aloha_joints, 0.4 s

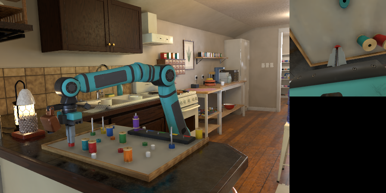R joints -10 15 83 1 83 -13, 783 151 46, 0 0 -100, -39 92 0, 6. Camera 1010 1173 337, -50 -86 -12, -86 51 -4
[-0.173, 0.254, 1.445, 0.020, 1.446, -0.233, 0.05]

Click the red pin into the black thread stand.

[-0.231, 0.161, 1.472, 0.020, 1.510, -0.173, 0.00]
